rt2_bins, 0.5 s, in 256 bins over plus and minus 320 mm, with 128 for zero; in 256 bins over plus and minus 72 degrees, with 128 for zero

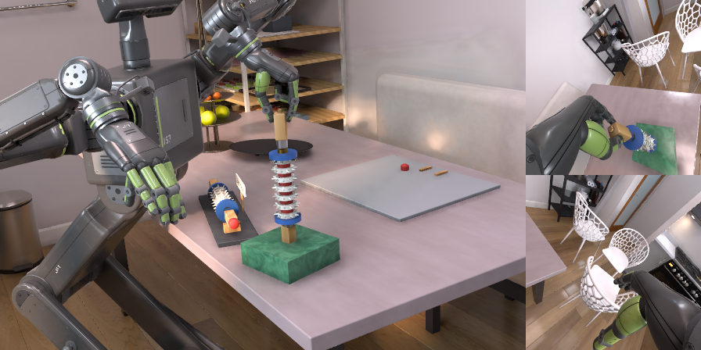R 298 -462 267, 0 0 -100, 94 -35 0, 96, tips 15 -12 123, 21 106 124, 4 106 125, -13 107 122, -28 104 102. L 384 -83 323, 0 0 -100, -99 -17 1, 8, tips 15 -30 124, 15 -62 125, 7 -45 63, -10 -43 56, -22 -41 51. Base. Camera 816 -1284 604, -35 89 -30, 93 35 -8

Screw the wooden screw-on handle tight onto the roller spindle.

0 128 128 128 128 128 128 0 128 128 128 128 128 128 128 128 128 128 128 128 128 128 128 128 127 128 127 128 26 255 128 129 129 128 127 129 128 128 128 128 128 128 128 128 128 128 128 128
